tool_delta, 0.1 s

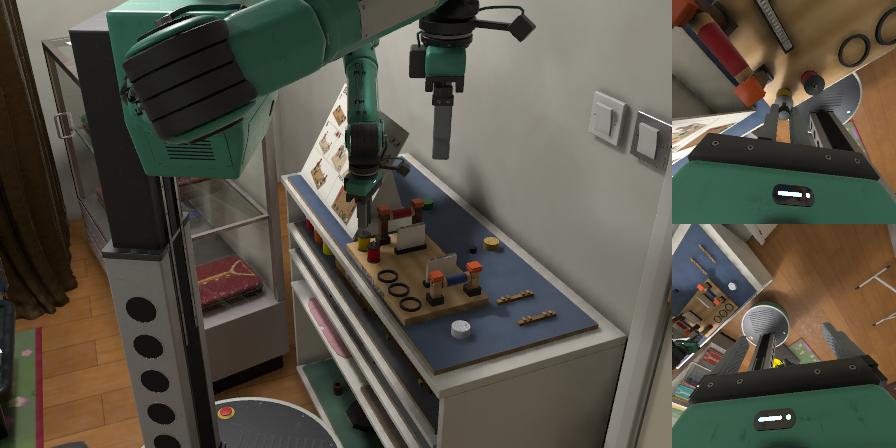R 132 353 876, 0 100 0, -14 0 -99, 110. L 48 803 1448, 0 100 1, -40 1 -92, 17. Base. Camera 911, -1 49 87, 100 2 0

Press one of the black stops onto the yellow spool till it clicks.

R500500500500500500500 L500500501500500500492 B500500500
